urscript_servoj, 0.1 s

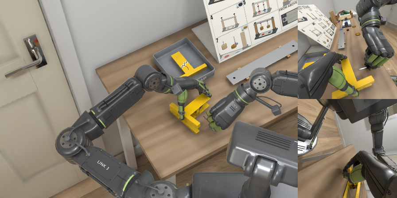R joints 93 28 -93 104 128 -53 -91, 371 60 828, 22 42 -88, -82 57 6, 1, tips 15 34 124, 16 57 126, 7 45 63, -10 43 56, -22 42 51. L joints 78 56 -71 109 105 -60 11, 433 118 848, -29 -31 -90, -71 71 -1, 96, tips 15 15 122, 22 -108 123, 4 -106 125, -12 -102 122, -28 -105 101. Torso joints 237. Base. Camera -382 176 2139, 55 6 -84, 2 -100 -6
servoj([1.6233, 0.4891, -1.6146, 1.8162, 2.2362, -0.9270, -1.5812]) # right
rq_move(251) # right
set_thumb([0.015, 0.034, 0.124]) # right
set_index([0.016, 0.057, 0.126]) # right
set_middle([0.007, 0.045, 0.063]) # right
set_ring([-0.010, 0.043, 0.056]) # right
set_little([-0.022, 0.042, 0.051]) # right
servoj([1.3660, 0.9826, -1.2332, 1.9000, 1.8357, -1.0537, 0.1968]) # left
rq_move(0) # left
set_thumb([0.015, 0.015, 0.122]) # left
set_index([0.022, -0.108, 0.123]) # left
set_middle([0.004, -0.106, 0.125]) # left
set_ring([-0.012, -0.102, 0.122]) # left
set_little([-0.028, -0.105, 0.101]) # left
set_torso([0.237])
set_base([0.000, 0.000, 0.0000])

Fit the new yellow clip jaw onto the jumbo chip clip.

servoj([1.6205, 0.4765, -1.6244, 1.7981, 2.2450, -0.9284, -1.6024]) # right
rq_move(254) # right
set_thumb([0.017, 0.048, 0.119]) # right
set_index([0.018, 0.044, 0.122]) # right
set_ring([-0.010, 0.043, 0.055]) # right
set_little([-0.021, 0.041, 0.052]) # right
servoj([1.3553, 0.9833, -1.2372, 1.8974, 1.8313, -1.0469, 0.1872]) # left
rq_move(9) # left
set_thumb([0.016, -0.002, 0.126]) # left
set_index([0.020, -0.097, 0.127]) # left
set_middle([0.005, -0.099, 0.126]) # left
set_little([-0.028, -0.105, 0.102]) # left
set_torso([0.240])
set_base([0.000, 0.000, 0.0002])
